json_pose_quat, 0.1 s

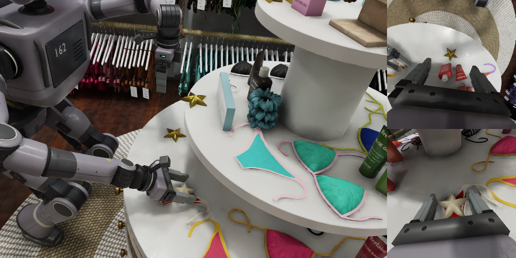R 624 -257 30, 78 41 -48, 47 -88 1, 73. L 478 -4 222, 0 0 -100, 0 100 0, 94. Camera 700 -863 743, -10 77 -63, 97 21 10
{"right": {"position": [0.624, -0.257, 0.030], "rotation": [0.119, -0.832, -0.212, -0.498], "gripper": 0.073}, "left": {"position": [0.478, -0.004, 0.222], "rotation": [0.000, 0.001, -1.000, 0.000], "gripper": 0.094}}

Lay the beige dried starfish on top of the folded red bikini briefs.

{"right": {"position": [0.624, -0.258, 0.025], "gripper": 0.070}}
